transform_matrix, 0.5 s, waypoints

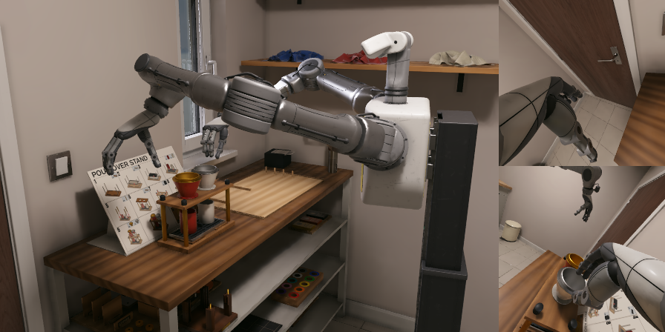R 673 -94 1137, 2 35 -94, 23 91 35, 34, tips 14 25 134, 26 76 136, 7 76 135, -11 43 71. L 676 409 1229, 0 0 -100, -71 -71 0, 104, tips 9 10 133, 25 -112 135, 7 -113 135, -11 -113 131. Base. Camera -7 1433 1564, 32 -91 -27, -94 -33 -1
right matrix: -0.973 0.228 0.024 0.673 0.222 0.909 0.352 -0.094 0.059 0.348 -0.936 1.137; gripper: 0.034; thumb: 0.014 0.025 0.134; index: 0.026 0.076 0.136; middle: 0.007 0.076 0.135; ring: -0.011 0.043 0.071
left matrix: 0.707 -0.708 -0.003 0.676 -0.708 -0.707 -0.003 0.409 0.000 0.005 -1.000 1.229; gripper: 0.104; thumb: 0.009 0.010 0.133; index: 0.025 -0.112 0.135; middle: 0.007 -0.113 0.135; ring: -0.011 -0.113 0.131
base: 0.000 0.000 0.000

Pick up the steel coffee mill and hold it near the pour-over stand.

right matrix: -0.973 0.228 0.023 0.673 0.221 0.909 0.353 -0.094 0.060 0.348 -0.936 1.138; middle: 0.006 0.076 0.135
left matrix: 0.701 -0.713 -0.028 0.665 -0.713 -0.698 -0.068 0.388 0.028 0.068 -0.997 1.220; gripper: 0.096; thumb: 0.010 0.004 0.134; index: 0.025 -0.105 0.136; middle: 0.007 -0.106 0.135; ring: -0.011 -0.106 0.131
